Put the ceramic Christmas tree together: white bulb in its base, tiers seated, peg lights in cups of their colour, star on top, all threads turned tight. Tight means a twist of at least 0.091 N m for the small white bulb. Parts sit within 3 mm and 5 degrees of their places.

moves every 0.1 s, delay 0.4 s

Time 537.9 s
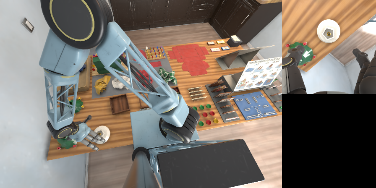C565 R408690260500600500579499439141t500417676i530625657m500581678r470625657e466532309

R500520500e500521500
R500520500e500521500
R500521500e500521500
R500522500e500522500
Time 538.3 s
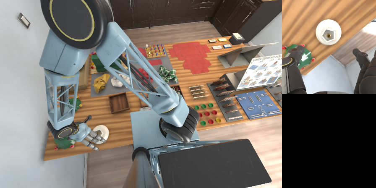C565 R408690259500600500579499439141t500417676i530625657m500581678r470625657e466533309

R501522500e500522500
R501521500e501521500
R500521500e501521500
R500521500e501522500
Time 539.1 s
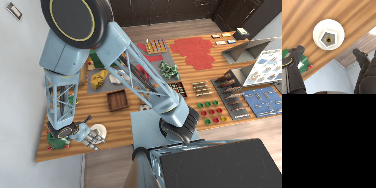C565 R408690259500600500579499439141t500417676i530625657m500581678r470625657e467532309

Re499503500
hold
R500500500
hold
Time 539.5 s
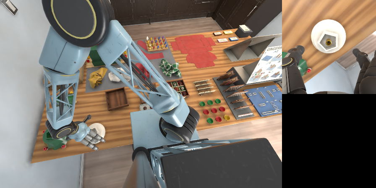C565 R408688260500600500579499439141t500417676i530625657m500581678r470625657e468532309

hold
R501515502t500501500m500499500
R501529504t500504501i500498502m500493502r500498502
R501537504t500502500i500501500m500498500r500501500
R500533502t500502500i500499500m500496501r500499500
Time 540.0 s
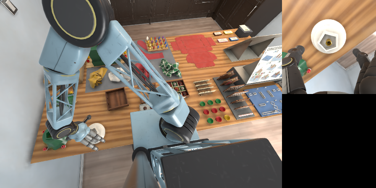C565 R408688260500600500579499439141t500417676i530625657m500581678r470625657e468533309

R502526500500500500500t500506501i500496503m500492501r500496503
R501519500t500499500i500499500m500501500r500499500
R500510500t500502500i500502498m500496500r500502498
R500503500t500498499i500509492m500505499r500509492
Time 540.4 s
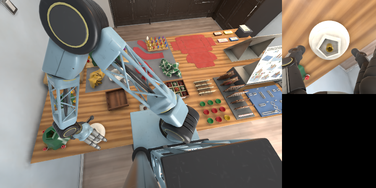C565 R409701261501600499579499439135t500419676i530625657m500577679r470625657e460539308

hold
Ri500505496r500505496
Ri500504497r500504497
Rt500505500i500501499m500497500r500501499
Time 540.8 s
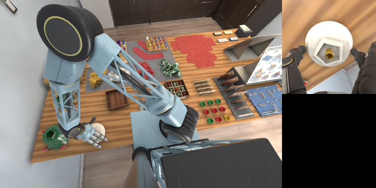C565 R409706261501600499579499439130t500421677i530619662m500574679r470619662e457542308

Rt500508500m500494500
Rt500511500m500491500
Rt500510500m500489500
Ri500502498m500489500r500502498
Rt500505500m500498500
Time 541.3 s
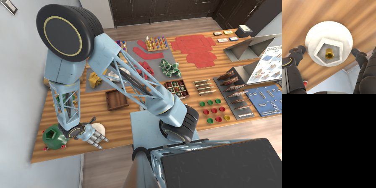C565 R409706261501600499579499439129t500423676i530623658m500575679r470623658e457542307

Rt500498501i500501498m500494501r500501498
Rt500507502i500499501m500480501r500499501
Rt500516502i500495504m500466499r500495504
Rt500519501i500493505m500465498r500493505
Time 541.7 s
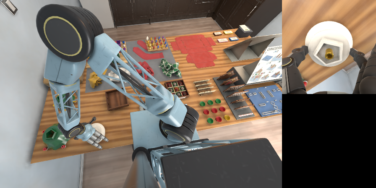C565 R409706261501600500579499439115t500430676i530622659m500568678r470622659e457542307

Rt500523500i500492506m500462497r500492506
Ri500492506r500492506
Ri500492505r500492505
Ri500492505r500492505
hold
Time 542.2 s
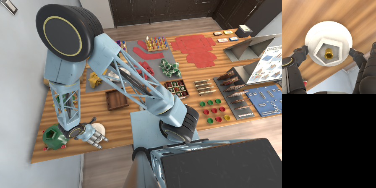C565 R409706260501600500579499439111t500431677i530614665m500565679r470614665e457542307

Ri500493504r500493504
hold
hold
R499491500i500496502m500462497r500496502
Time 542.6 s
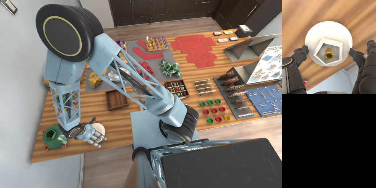C565 R409706261501600500579499439111t500432677i530606671m500566678r470606671e457542307

R499480502
R497468508
R495461516i500498501r500498501
R491459527500501500500
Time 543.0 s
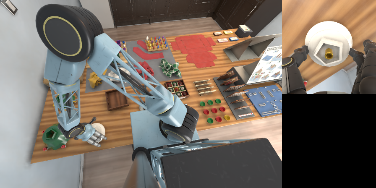C565 R409705261501600500579499439111t500431677i530600674m500565679r470600674e458542307

R488464535500503500500
R486472542500505500500
R486480544499507500500
R486486546500508500500
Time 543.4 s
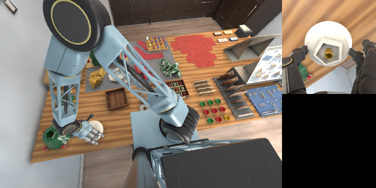C565 R407692266501600500579499439111t500430677i530598675m500565679r470598675e467535313

R487490547500508500500
R487495547500508500500
R487500547500509500500
R487504547501508500500
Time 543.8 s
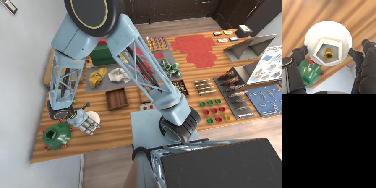C565 R401684284501600499573499432111t500430677i530597676m500564679r470597676e475534322

R487508545501508501500
R487514544501507501500
R488520540501507501500
R489526532501505500500
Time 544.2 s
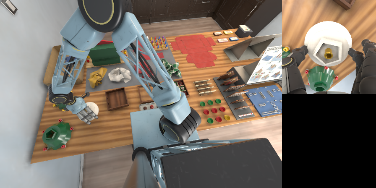C565 R396685303501600499565498424111t500430677i530597676m500564679r470597676e477538330

R492528523500503500500
R496525512
R499518504
R500507499501500501500
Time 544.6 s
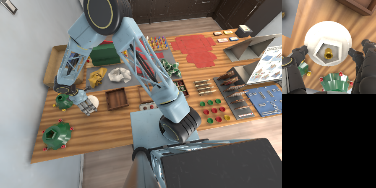C565 R390694319501600499557498418111t500430677i530597676m500564679r470597676e474547337

R501500499
hold
hold
hold
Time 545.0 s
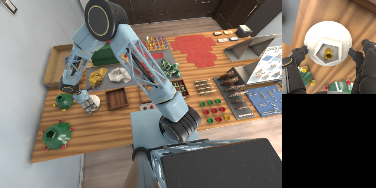C565 R389704322501600499557498418111t500430677i530597676m500564679r470597676e470554339

hold
hold
R501495499
hold
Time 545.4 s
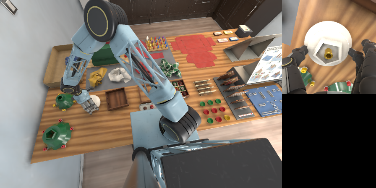C565 R389704322501600499557499418111t500430677i530597676m500564679r470597676e470553339

hold
hold
hold
R500498500
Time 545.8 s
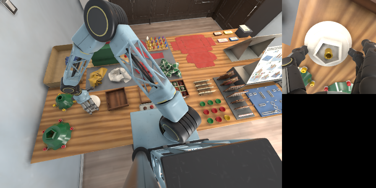C565 R389703322501600499557499418111t500430677i530597676m500564679r470597676e470553339

R500500500
R500502500
R501502500
R501501500
R501501500
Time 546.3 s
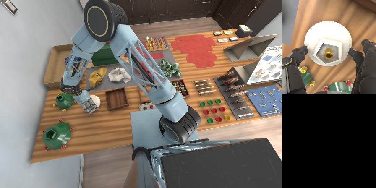C565 R389704322501600499557499418111t500430677i530597676m500564679r470597676e470554339

R501502500
R501504500
R501496500
hold
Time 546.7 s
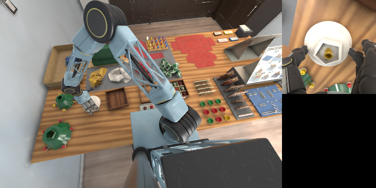C565 R389706322501600499557499418111t500430677i530597676m500564679r470597676e469555339

hold
hold
R500497500
hold
R500500500t500513501m500480500
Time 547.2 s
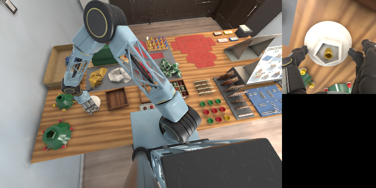C565 R389706322501600499557499418111t500430677i530597676m500564679r470597676e469554339

Rt500501500m500498500
Rt500499500m500501500
hold
Rt500499500
Rm500500501
Rt500496501m500504500
Rt500490501i500513492m500511500r500513492
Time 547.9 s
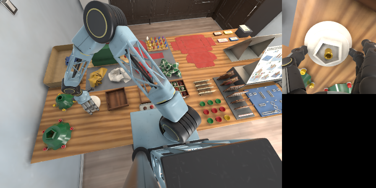C565 R389706322501600499557499418115t500428676i530597676m500566678r470597676e469555339

Rt500490500i500520488r500520488
Rt500494499i500520487r500520487
Ri500515489r500515489
Rt500500499
Rt500501499i500503497r500503497
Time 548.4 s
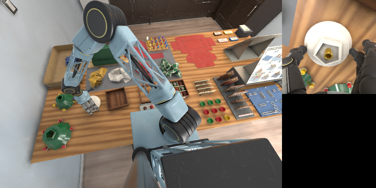C565 R389706322501600499557499418134t500419677i530612668m500576679r470612668e469555339

Rt500503500i500503497r500503497
Rt500502500i500503497r500503497
Ri500505496r500505496
Ri500506495r500506495
R501493500t500503500i500509492m500499499r500509492
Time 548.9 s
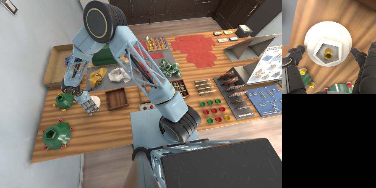C565 R389706322501600499557499418134t500419676i530615665m500577679r470615665e469555339

R501480500t500506500m500495499
R501467501t500509500m500492500
R503461503t500510500i500506495m500490500r500506495
R510463512t500508500m500489500
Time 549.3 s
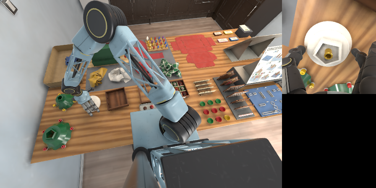C565 R389705322501600499557499418133t500421676i530618663m500577679r470618663e469554339

R522468527t500507500m500488500
R533473541t500506500m500488500
R539479550t500506500m500488500
R542485553499502500500t500507500m500488500
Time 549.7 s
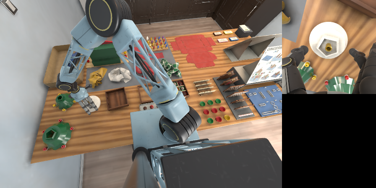C565 R391691324501600499557499418113t500430676i530622660m500567678r470622660e477546338

R542490555499506501500t500508500m500488500
R542492555499510502500t500509500m500488500
R542493555499514503500t500509500m500488500
R542494555498517503500t500509500m500488500
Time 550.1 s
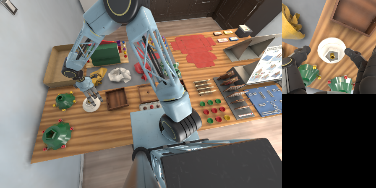C565 R407682345500600499555499417090t500437676i530624658m500551678r470624658e494538344

R542495555498519504500t500509500m500495500
R541496556499519504500t500509500m500495500
R541497556499520505500t500511500m500496500
R541498556499521505500t500512500
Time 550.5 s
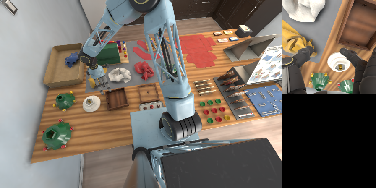C565 R424679368495600497537499407067t500447676i530624658m500537678r470624658e511535350

R541498556500522505500t500512500
R540498555501523505500t500504499i500500499m500493498r500500499
R539499555501523506500t500501500i500501499m500499500
R539500556501523506500t500502500i500501499m500501500r500501499
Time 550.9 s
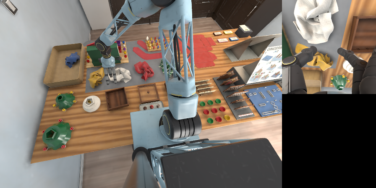C565 R438678387489599497513499401054t500456676i530624658m500533678r470624658e527534354

R539500556502524506500t500505499i500502498m500497499r500503498
R538499555503524505500t500511498i500498501m500488497r500500499
R537499555503525505500t500502500i500502498m500502501r500503497
R537500556503525505500i500505496
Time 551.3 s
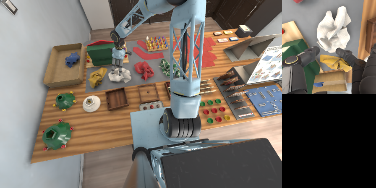C565 R456678413480598504477499403046t500462676i530622659m500531678r470621661e539535356

R536501556504525505500t500497501i500507494
R536501556505525505500
R535501556505525504500m500501500
R535502557505525503500
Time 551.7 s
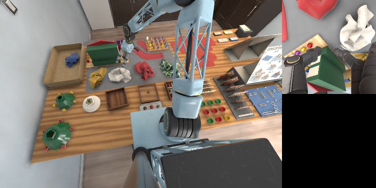C565 R469677433476596513448499415039t500467675i530620661m500529678r470623658e546537358

R533502557506524503500
R532502557507524503500
R531502557507524502500
R531503558506524502500
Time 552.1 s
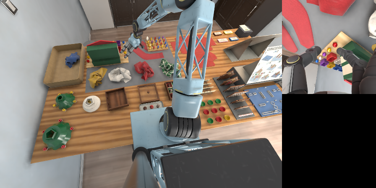C565 R483678456478594526422499438044t500466676i530625657m500532678r470624657e547541361

R530504558506524501500
R530505559507523500500
R527505559507522500500
R526507559507522499500
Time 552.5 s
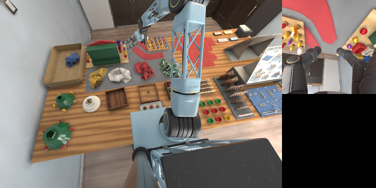C565 R496679480485591540406499467044t500466676i530625657m500532678r470624657e542547366

R527509560506521499500
R522511555506519499500
R519514547505517498500
R512516534505513498500
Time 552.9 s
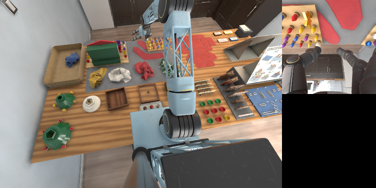C565 R510682507501587550400499502044t500465676i530625657m500532678r470624657e531560374

R504518519504508498500
R501515507502504499500
R499509501
hold
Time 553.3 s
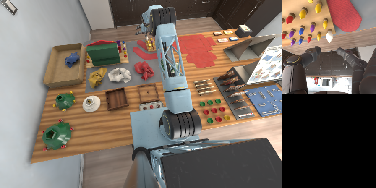C565 R518686524512584553403500523044t500465676i530625657m500532678r470624657e524581382

hold
hold
hold
hold
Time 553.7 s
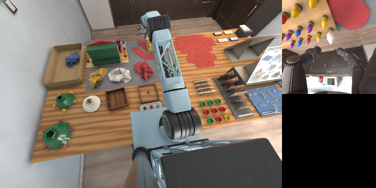C565 R518690526514583553403500526044t500466676i530625657m500532678r470624657e522587383

hold
R500500500
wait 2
R498509501
R497518502
R497528502
R499527501501500500500
R500523500
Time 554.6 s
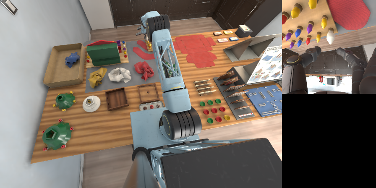C565 R518691526514583554403500526044t500466676i530625657m500532678r470624657e522587384

R500516500
R499509500
hold
hold
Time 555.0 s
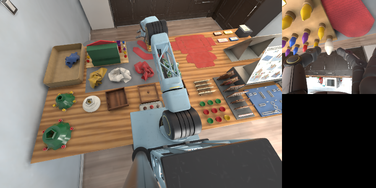C565 R517702526515583554403500526044t500465676i530625657m500532678r470624657e521595385

R500499499
hold
hold
Rt500503500m500496500
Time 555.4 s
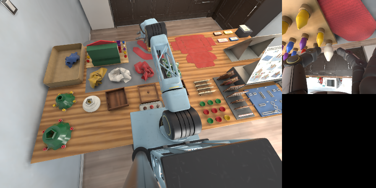C565 R517704526515583554403500526044t500466676i530625657m500532678r470624657e520597386

Rt500507500m500492500
Rt500510500m500489500
Rt500505500m500498499
Rt500504499i500499501m500494498r500499501
Rt500501500i500499500m500498500r500501500
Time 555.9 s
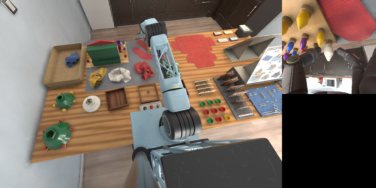C565 R517704526514583554403500526039t500468676i530625657m500529678r470624657e520596386

Rt500504500m500496500
Ri500501499m500497501
Rt500501500m500500501
Rt500502499i500503497m500494498r500499501
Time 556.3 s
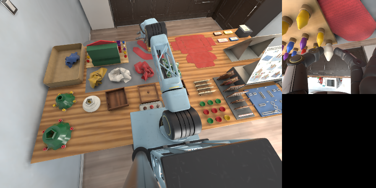C565 R517704526514583554403500526026t500474675i530624658m500523677r470624657e520596386

Rt500506498i500498501m500488496r500496503
Rt500508497i500494505m500485494r500492507
Ri500493506r500492507
Rt500510497i500494504m500486495r500492506
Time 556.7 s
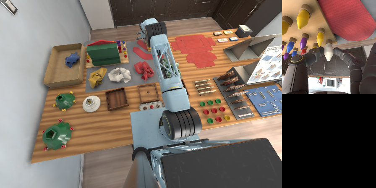C565 R517704526514583554403500526024t500475676i530622659m500522679r470624658e520596386

Ri500495503r500492506
Ri500496503r500493505
Ri500493504r500492505
R500498500
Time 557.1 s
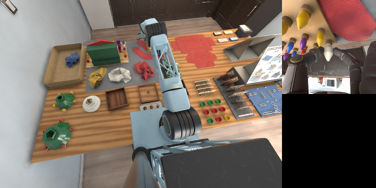C565 R517704526514583554403500526021t500475675i530614666m500520677r470617664e520596386

R500487500i500497502
R499473498i500496502r500496502
R492461494i500496502r500495502
R483457488i500498501r500495502
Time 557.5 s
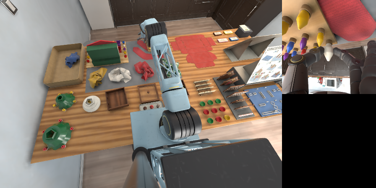C565 R517704526514583554403500526021t500476675i530607671m500520678r470607671e520596385

R471455481i500497501r500495502
R465454475i500497501r500494503
R460455471499499500500e473456474
R459458470i500496501e473459473
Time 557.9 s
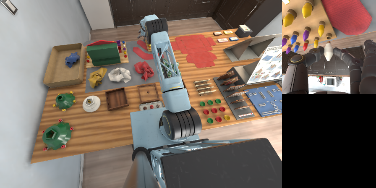C565 R514691524514583555403500526021t500476675i530601674m500520678r470600674e519585382

R457461467499499500500
R456464465499499500500
R455467463499498500500
R455470462
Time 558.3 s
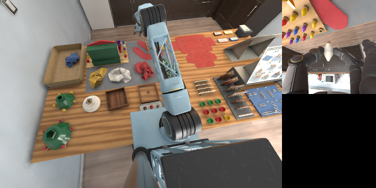C565 R501675515513583555403500525021t500476675i530598675m500520678r470595676e509567372

R455472461500499499500
R454474459500498499500
R454477457
R455480456499498500500
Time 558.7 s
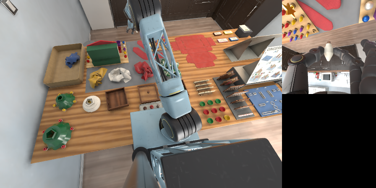C565 R481659498512583555403499522021t500476675i530595676m500520678r470594677e500552360

R455483454499498500500
R456486453499498500500
R456489451
R457491450499498500500
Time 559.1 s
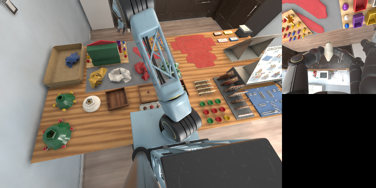C565 R465651484511582555402500520021t500476675i530595676m500520678r470594677e491542346

R458494449
R459496448500498500500
R460499446500498499500
R461501446500498499500
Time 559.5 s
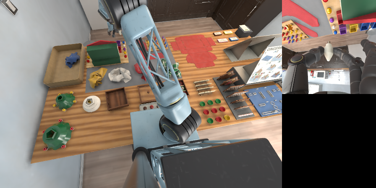C565 R444645462509583555401500517021t500476675i530595676m500520678r470594677e484534331

R463504445499498500500
R465507444499498500500
R467508443499498500500
R468509442500498500500
